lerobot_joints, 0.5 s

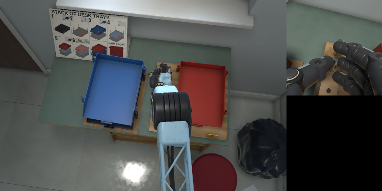R joints -15 79 -1 82 10 -32 78, 941 198 87, 77 10 -63, 21 -97 11, 3, tips 0 -12 175, 30 7 177, 0 14 179, -30 8 177. Torso joints 751. Camera 283 157 1522, 33 7 -94, 21 -98 0
{"j1.pos": -14.8, "j2.pos": 79.1, "j3.pos": -0.6, "j4.pos": 81.9, "j5.pos": 10.2, "j6.pos": -32.2, "j7.pos": 78.3, "grip.pos": 2, "thumb_x.pos": 0.0, "thumb_y.pos": -12.4, "thumb_z.pos": 175.4, "index_x.pos": 30.3, "index_y.pos": 6.8, "index_z.pos": 176.8, "middle_x.pos": 0.0, "middle_y.pos": 14.0, "middle_z.pos": 178.9, "ring_x.pos": -30.3, "ring_y.pos": 7.8, "ring_z.pos": 176.9, "t1.pos": 751.1}

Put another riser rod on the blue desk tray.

{"j1.pos": -14.6, "j2.pos": 72.6, "j3.pos": -0.2, "j4.pos": 87.3, "j5.pos": 10.8, "j6.pos": -31.2, "j7.pos": 77.3, "grip.pos": 0, "thumb_x.pos": 0.0, "thumb_y.pos": -6.5, "thumb_z.pos": 173.1, "index_x.pos": 30.3, "index_y.pos": 6.4, "index_z.pos": 176.7, "middle_x.pos": 0.0, "middle_y.pos": 5.6, "middle_z.pos": 175.7, "ring_x.pos": -30.3, "ring_y.pos": 7.4, "ring_z.pos": 176.8, "t1.pos": 751.2}
